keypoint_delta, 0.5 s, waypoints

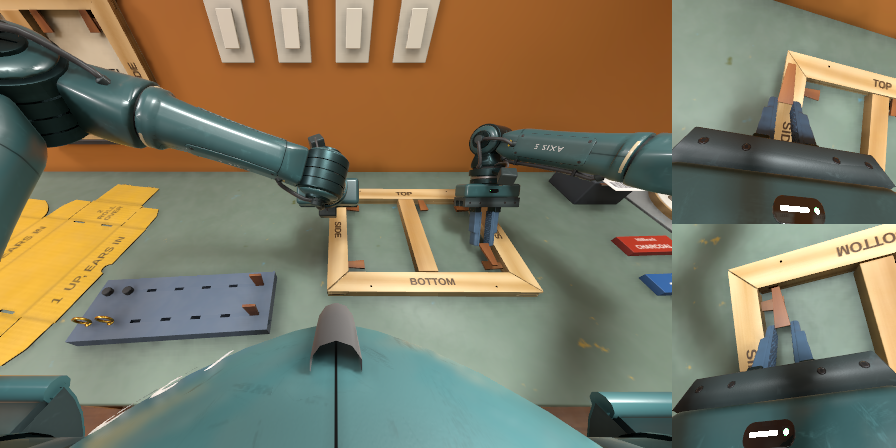R 321 385 311, 0 78 -62, -100 1 0, 20. L -12 345 388, 2 79 62, 100 -1 -2, 19. Base. Head 0 47. Camera 1216, 0 73 68, 100 0 0

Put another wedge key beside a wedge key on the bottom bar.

R504516488496499499505499499 L501500500479500501518500500 B500500500
